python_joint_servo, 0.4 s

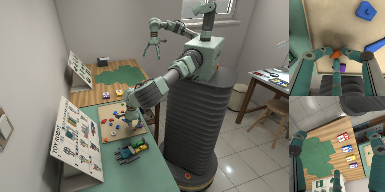R joints 102 29 -82 108 -119 124 128, 441 -101 310, 0 0 -100, 0 100 0, 142, tips 0 -82 147, 71 41 147, -71 41 147. L joints 58 91 -94 125 -133 72 15, 264 449 22, 0 0 -100, 99 -10 0, 26, tips 0 21 147, 18 -10 147, -18 -11 147. Torso joints 395. Base. Camera -230 1049 748, 47 -70 -54, -83 -55 -1
right.servo_j([1.782, 0.507, -1.432, 1.885, -2.070, 2.160, 2.233])
right.gripper.move(0.142)
right.move_thumb(0.000, -0.082, 0.147)
right.move_index(0.071, 0.041, 0.147)
right.move_middle(-0.071, 0.041, 0.147)
left.servo_j([1.013, 1.580, -1.639, 2.190, -2.318, 1.256, 0.262])
left.gripper.move(0.026)
left.move_thumb(0.000, 0.021, 0.147)
left.move_index(0.018, -0.010, 0.147)
left.move_middle(-0.018, -0.011, 0.147)
torso.move(0.395)
base.move(0.000, 0.000, 0.000)

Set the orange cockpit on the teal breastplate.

left.servo_j([1.005, 1.575, -1.644, 2.185, -2.324, 1.245, 0.271])
left.gripper.move(0.021)
left.move_thumb(0.000, 0.016, 0.147)
left.move_index(0.013, -0.008, 0.147)
left.move_middle(-0.013, -0.008, 0.147)
